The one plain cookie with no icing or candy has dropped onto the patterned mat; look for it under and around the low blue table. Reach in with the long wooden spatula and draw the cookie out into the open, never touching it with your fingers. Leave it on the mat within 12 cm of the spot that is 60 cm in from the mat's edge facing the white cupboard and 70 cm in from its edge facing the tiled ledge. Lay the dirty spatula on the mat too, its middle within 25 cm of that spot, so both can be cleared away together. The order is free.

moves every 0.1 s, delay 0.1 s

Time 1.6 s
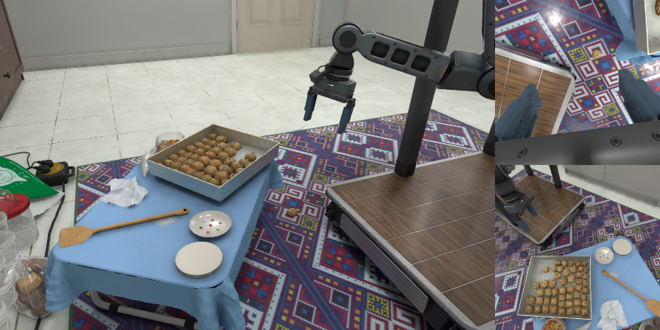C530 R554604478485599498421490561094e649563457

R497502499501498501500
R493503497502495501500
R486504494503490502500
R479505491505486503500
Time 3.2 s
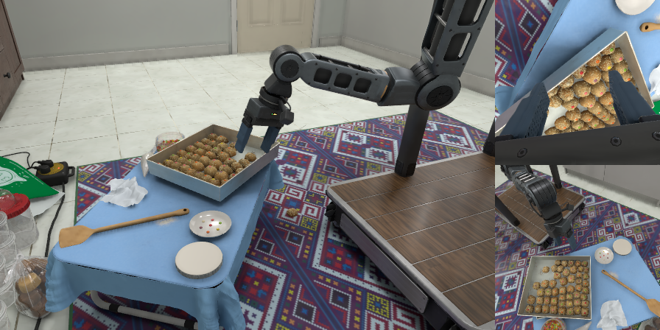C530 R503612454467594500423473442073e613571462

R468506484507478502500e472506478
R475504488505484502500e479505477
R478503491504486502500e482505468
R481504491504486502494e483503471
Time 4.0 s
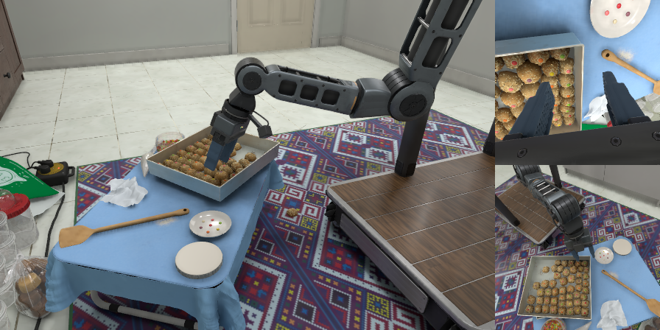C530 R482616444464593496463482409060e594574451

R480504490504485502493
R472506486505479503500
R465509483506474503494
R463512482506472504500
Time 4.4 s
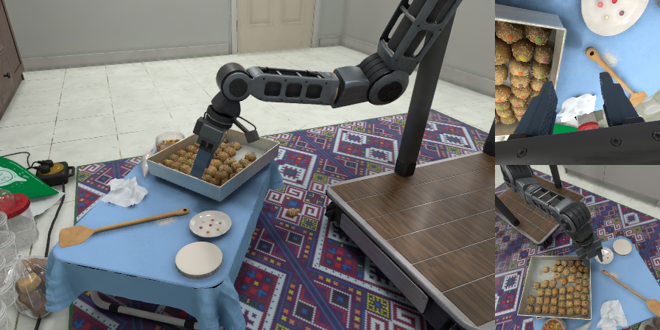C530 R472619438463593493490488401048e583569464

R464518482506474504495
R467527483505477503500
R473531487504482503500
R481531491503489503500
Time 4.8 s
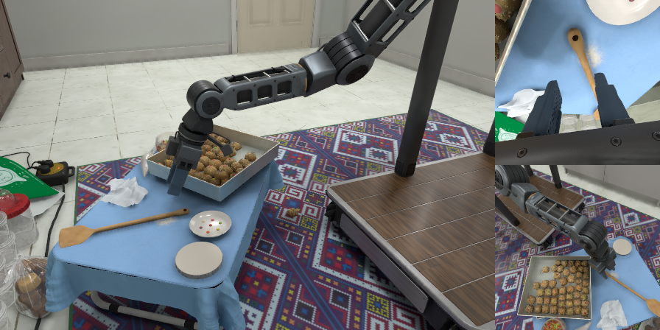C530 R456628431463592487527497404042e563558471

R488527495502494502500
R494520498501497501500
R497511500
hold
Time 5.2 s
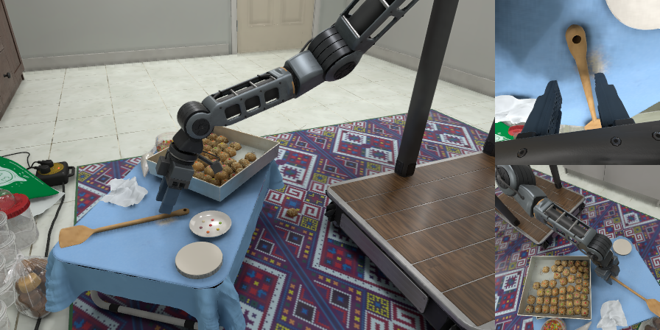C530 R452639428462591486535500406042e553555467

hold
R501501500
R500501500500499500500
Re502502498
hold
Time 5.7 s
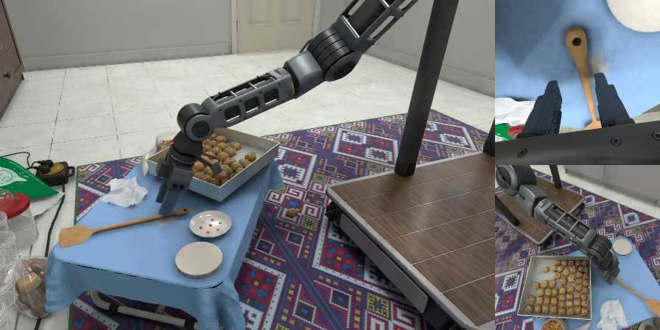C530 R451639428462591486535500406042e553555467

hold
hold
R501501499500500500491
R501503498
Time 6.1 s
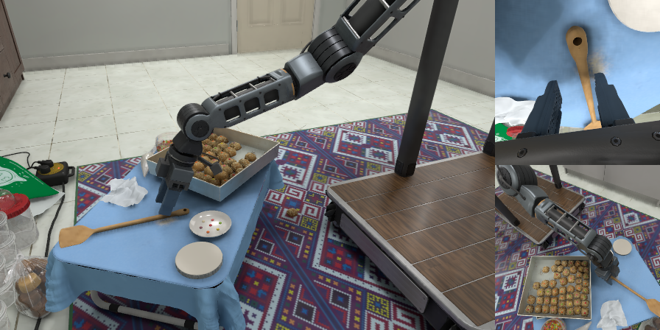C530 R451639428462591486536500407042e553555466

R501504496500500500485
R501504496
R502504496
R502505496
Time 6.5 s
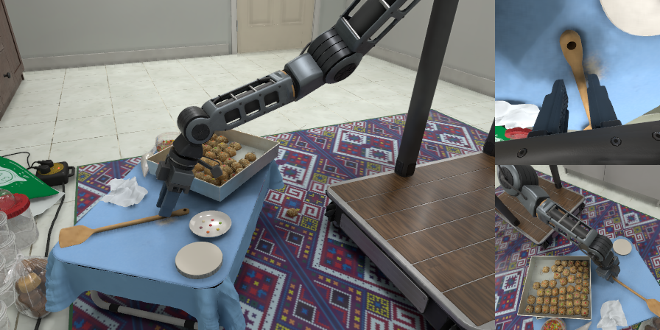C530 R452641427462591486536500407027e553556465

R501505497
R500505499
R500505500
R500506500
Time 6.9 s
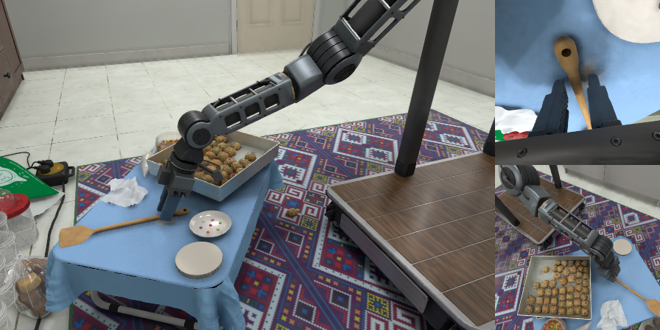C530 R452643426462591486536500407027e552556464

R500506500
R500507500
R500500500
hold
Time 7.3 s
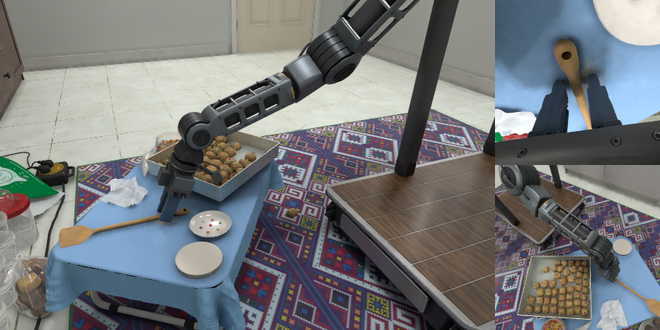C530 R452644426462591485536500407027e552556463

hold
hold
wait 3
R500500500500500501474
hold
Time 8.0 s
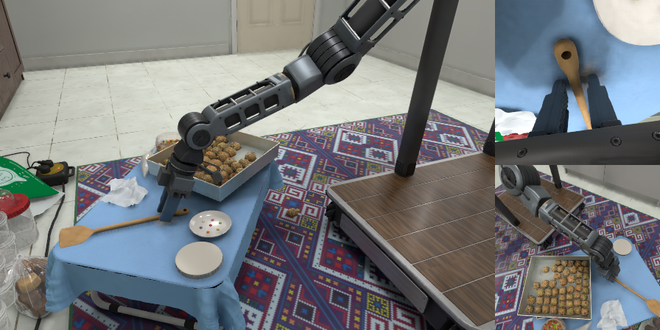C530 R452644426462591486536500407027e552556463

hold
hold
hold
hold
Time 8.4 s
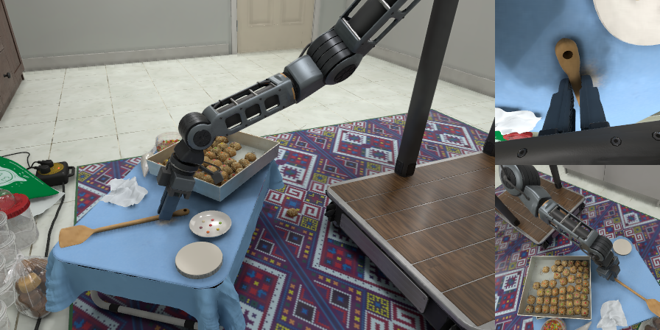C530 R452643426461591486536500407012e552556463

hold
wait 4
R503495500
R506489499
R510480496500501500500
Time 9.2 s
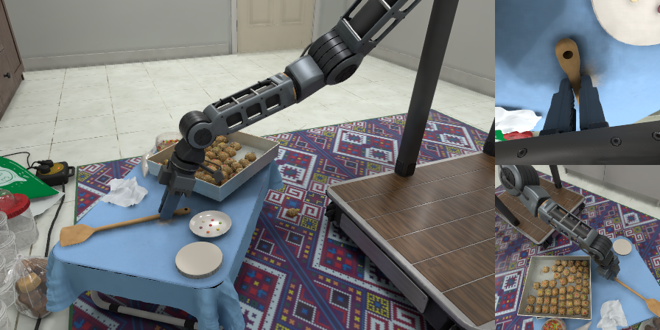C530 R453642426462591486536500407011e553556464

R517473494
R527468495499503499500
R537468497497506498500
R545474499497509498500e551522496
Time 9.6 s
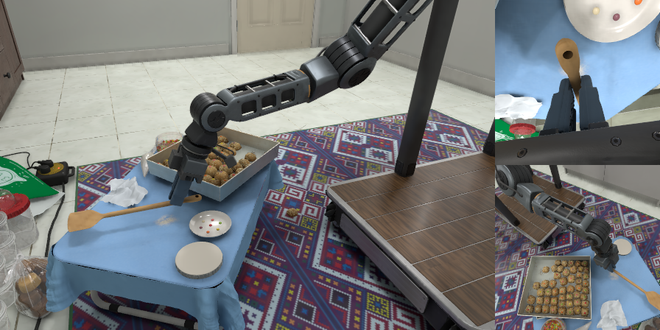C530 R462629424462591486532499405011e563560468

R549480501497511498500e552520495
R550482501496512498500e545509510
R552483502496512497500e539500522
R555485502496512496500e540498520
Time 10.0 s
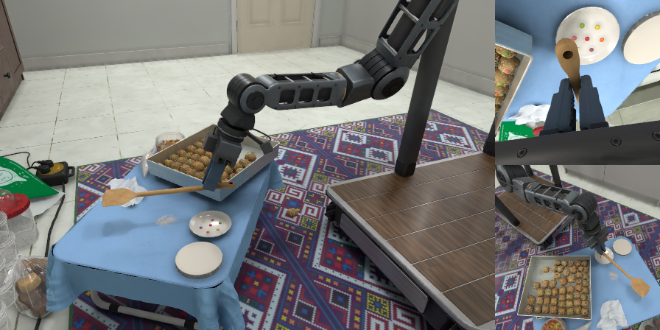C530 R483619424462592488515493401011e584567469

R555485501496512496500e540497517
R555484501495513496500e539494518
R555485502495513496500e538491520
R555486502495514496500e537489519
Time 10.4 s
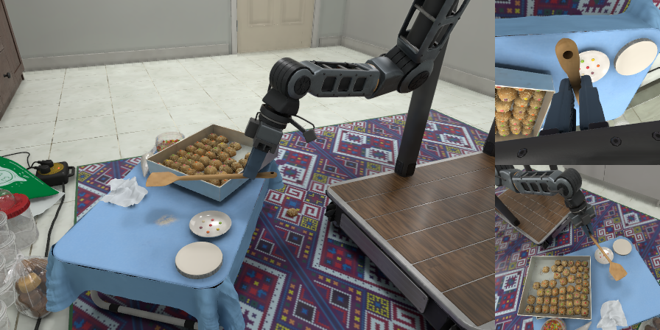C530 R506611425464593489495486401011e602565478

R555487503495515495500e538488517
R553489504494516495500e538487514
R551492504493517494500
R547495504493517494500e541490501
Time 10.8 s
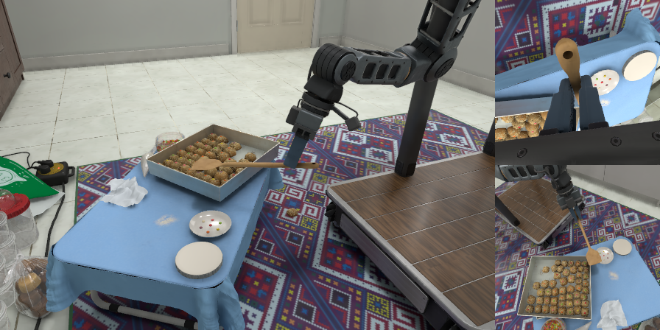C530 R529606426467594489472479406011e619560485

R541498504493517494500
R535501504493517494500
R531503504493516494500
R527506505493516494500
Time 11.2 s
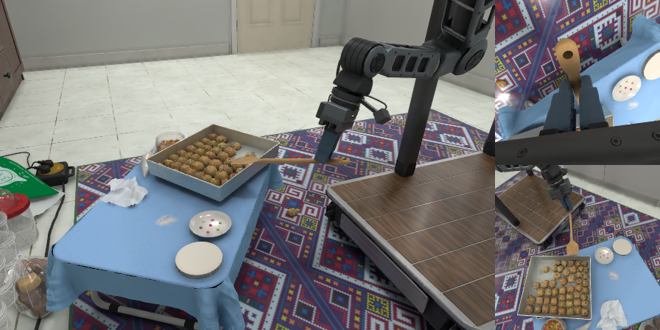C530 R546604428473595487447474420011e636556485

R523508505493516494500e525490496
R520512507493516493500e522491497
R519515509492516493500
R517520512492515493500
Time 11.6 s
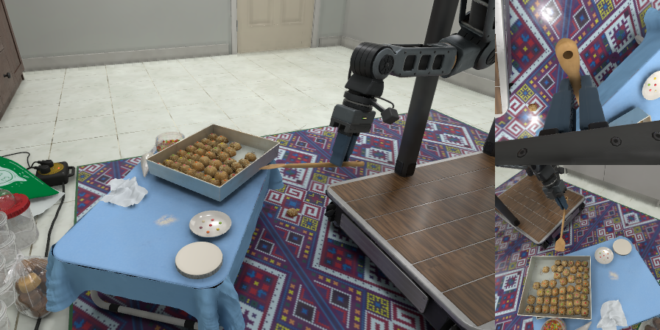C530 R556608431479596483426472438011e647552483

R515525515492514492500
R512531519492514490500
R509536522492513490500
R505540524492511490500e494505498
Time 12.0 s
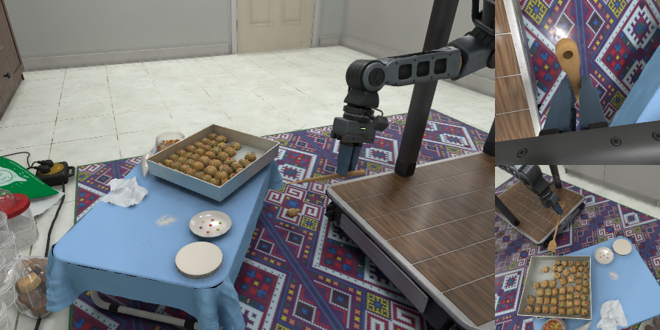C530 R561620438487596474411477460011e654550479

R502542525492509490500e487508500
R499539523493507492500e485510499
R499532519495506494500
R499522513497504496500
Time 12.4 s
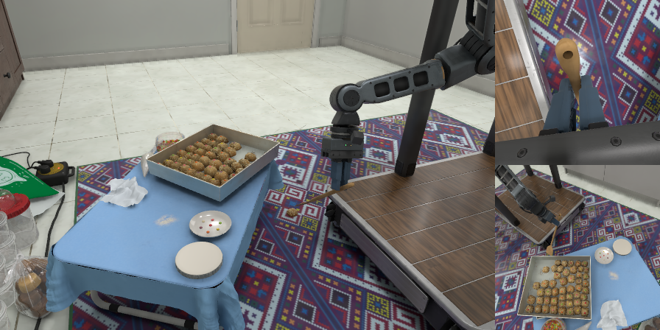C530 R562638448497593463405486474011e650554478

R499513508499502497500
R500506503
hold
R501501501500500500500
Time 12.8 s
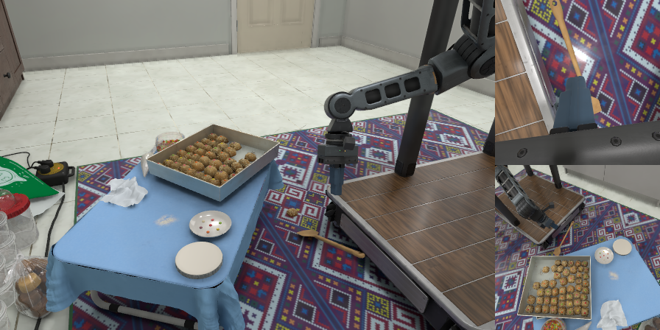C530 R562642450499592461403489476000e646556477

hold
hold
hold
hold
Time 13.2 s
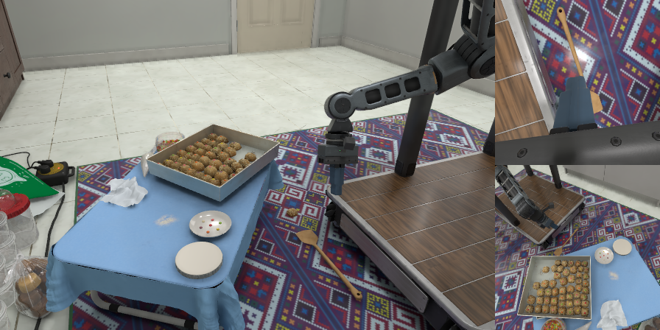C530 R562643451499592461403489477000e646556477

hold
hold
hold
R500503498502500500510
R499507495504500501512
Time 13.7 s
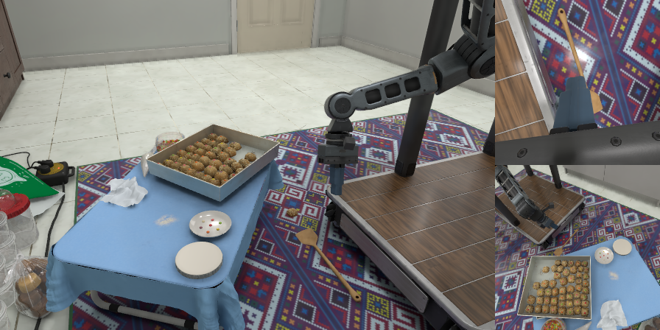C530 R562643450499592461403489477000e646556477

R498513490507500501500
R498519486510500501524
R497524482514499502500
R497527479517499503524
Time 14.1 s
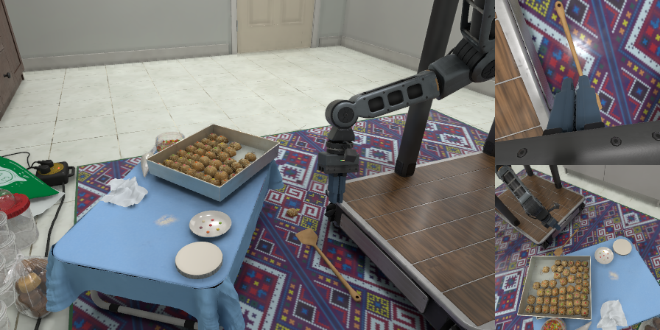C530 R561648446498596471403491475011e645558474

R498528477517499503500
R499528476517499503516e488512482
R501528477517499503500e486513482
R504529476518499503509e485513478
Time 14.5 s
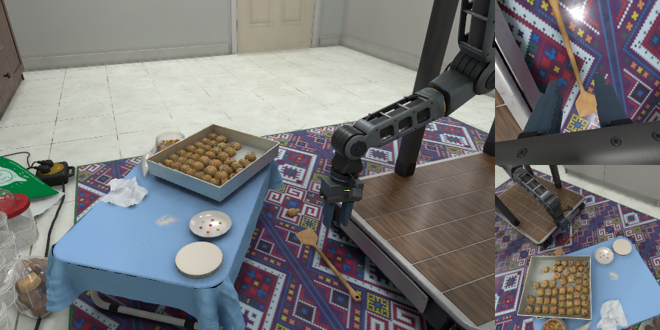C530 R560660437495600496404494472044e641564466

R507530476518499503500e483513477
R510532476517499503505
R512535479516499502500
R511537484514500502500
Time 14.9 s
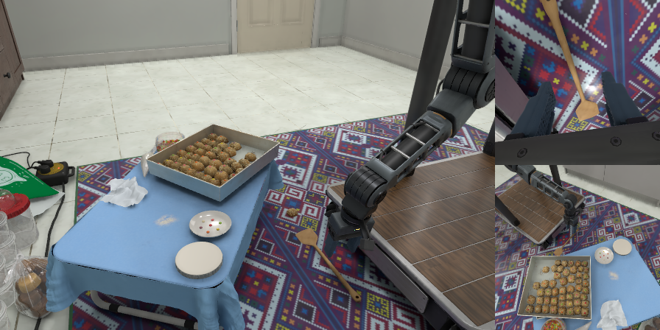C530 R563673426490597522405497470058e633570456

R508535490510500502500
R505529496506500501500
R503521499
R502513500501500500500
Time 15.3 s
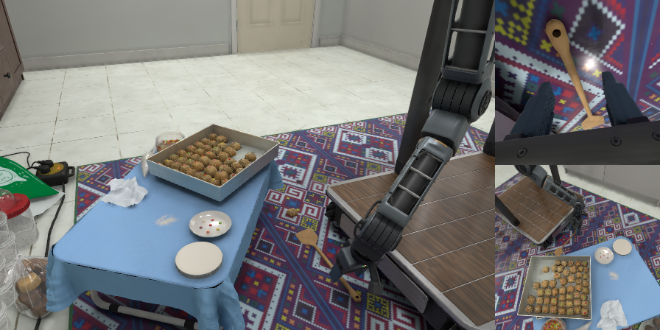C530 R566688421487592538405500470058e622574445

R501507500
hold
hold
hold
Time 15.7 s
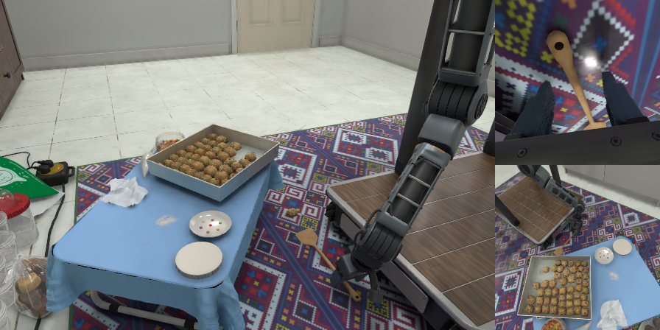C530 R566692421487591539405500470058e620575443

R500502500500499500489
R500504500
R500506500500498500478
R499506500499498500500
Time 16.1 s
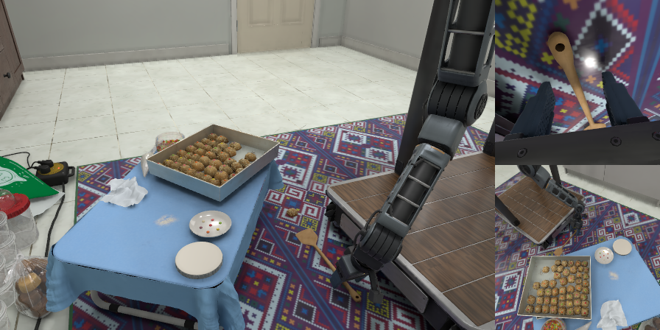C530 R567692421487591539405500469058e619575443

R499506500499498500500
R500506500500499500500
R500506499
R501507500
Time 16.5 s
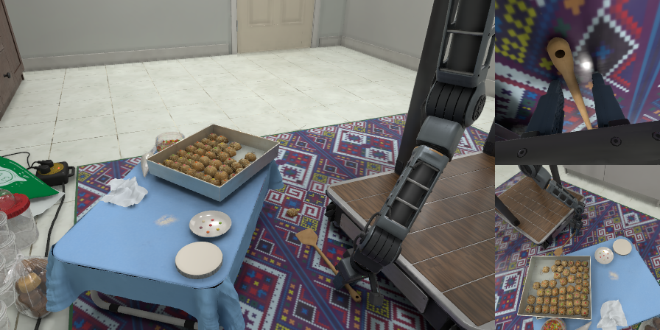C530 R566695421486591538406500466036e618575442

R500501500
hold
hold
hold
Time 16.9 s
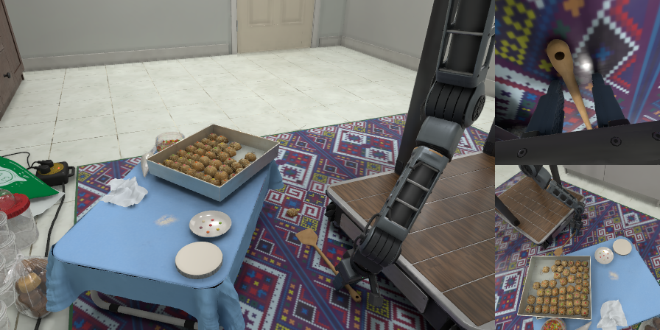C530 R566695421486591538406500466036e617575441

hold
hold
R501501500500500500490
hold
hold
R500500500
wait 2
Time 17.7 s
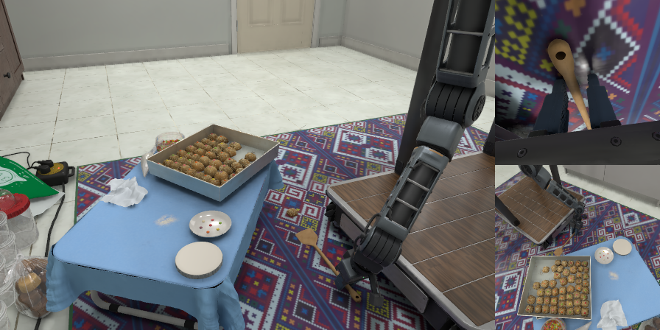C530 R566695421486591538406500466026e618575441

R500501500500500500474
hold
hold
hold
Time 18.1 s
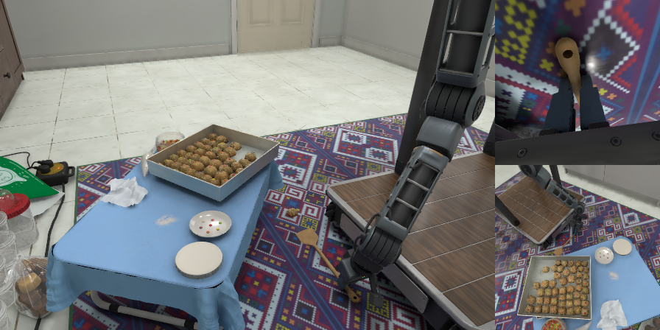C530 R566695421486591538406500466012e618575441

hold
hold
R500496500499500500500
R499490500498500500500
R498482501497501500500
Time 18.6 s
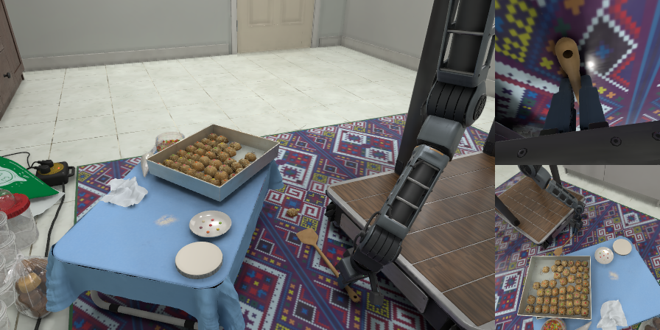C530 R566693421487592537406500466011e618575442

R496473501495501500500
R495466506491501499500
R493463510487502498500
R493465514484502498500
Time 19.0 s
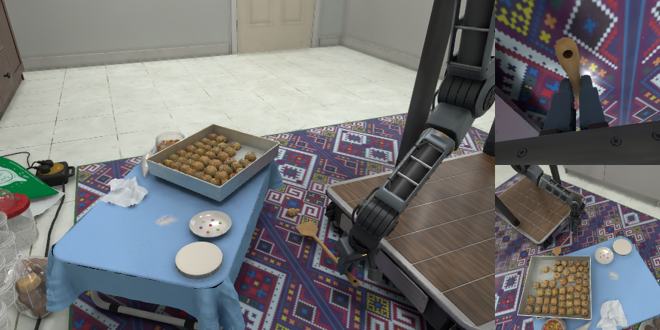C530 R565680423489596527405498468011e628572450

R493469517483502498500e523487525
R493471519483503498500e519487525
R493470521483503498500e516487523
R494469524483503498500
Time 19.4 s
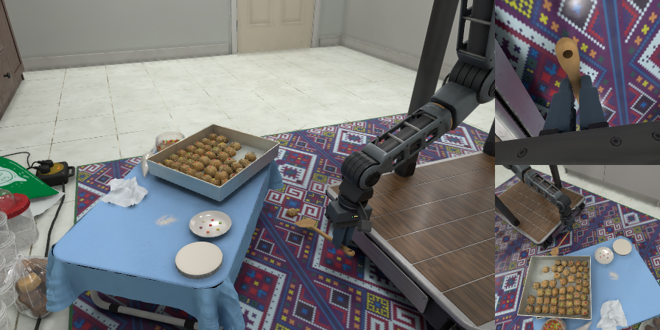C530 R562666430493600501404493473011e638567460

R495468526483502498500
R495468527483502498500
R495469527484503498500
R496473524487502499500e504491516
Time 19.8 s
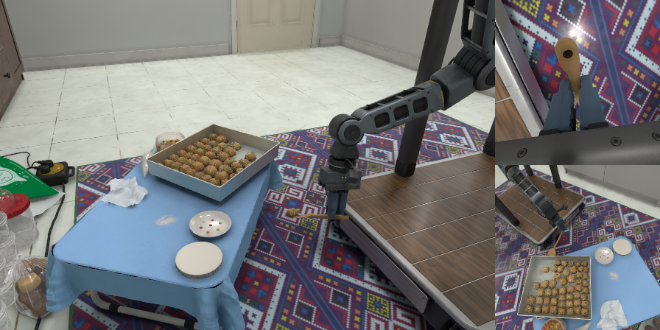C530 R560652442496597475403490478011e644561469

R497478520489502499500e502493514
R498485514493501499500
R499492508496501500500
hold
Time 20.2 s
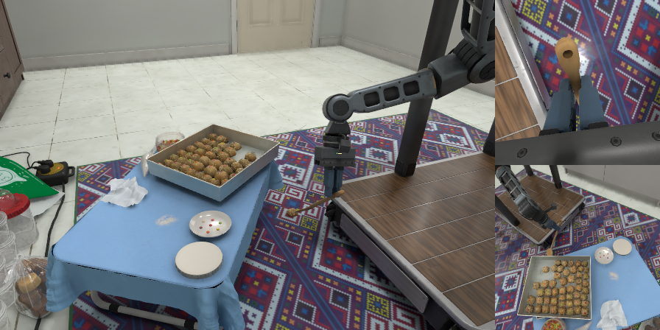C530 R558643449497592462402489481011e645558474

R500500501
hold
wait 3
R501502500
hold
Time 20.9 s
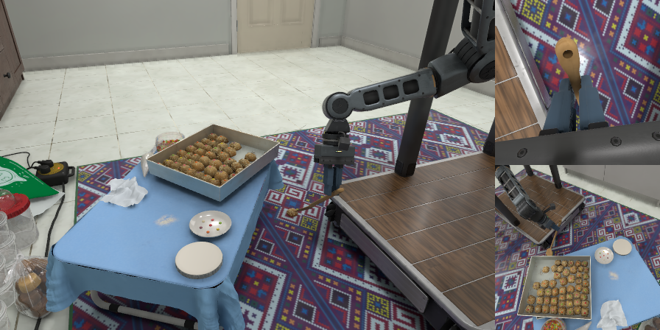C530 R558643450496592461402488482011e645558475

hold
hold
R498502505
R495503511
R491504518
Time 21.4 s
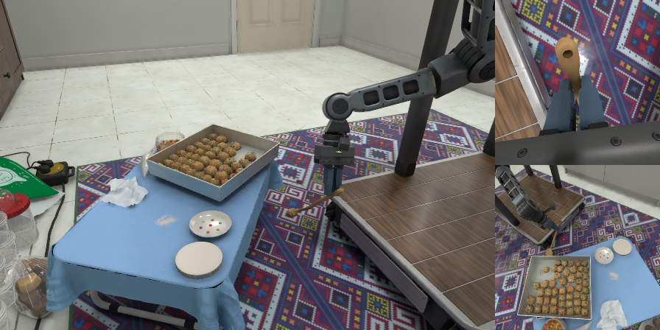C530 R558643451496592461402488482011e645558475

R489506524
R488507526
R489507527
R491507525e486501507
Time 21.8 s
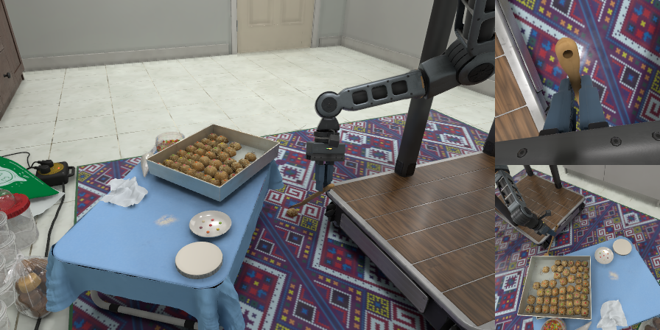C530 R554645460496592461402488482011e640560476

R492508522
R495511516
R497513510
R499513503
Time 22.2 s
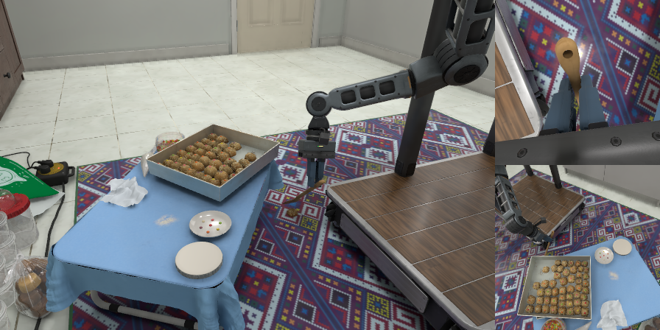C530 R550649469497592460402488482011e634561478

R501512496
R504508490
R505503485
R506500481
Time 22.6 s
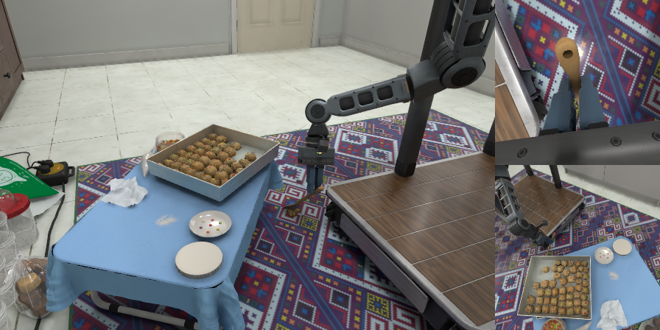C530 R551654468496592461402488482011e633562476

R507500479
R508500476499500499500e509498498
R509500473e509498498
R510500471e510498496
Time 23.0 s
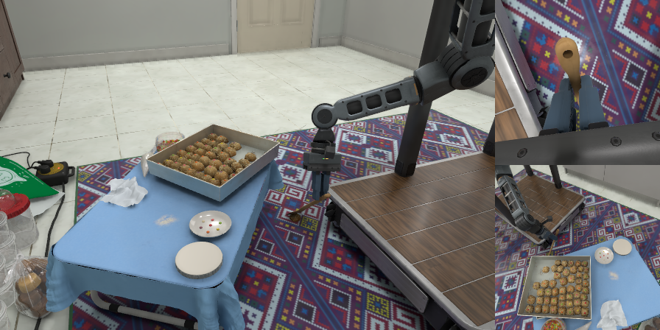C530 R554654459497592461402489482011e637562474

R510500470e510498495
R510500469499500500500e509498495
R510500467498500500500e509499495
R511500467e508499495
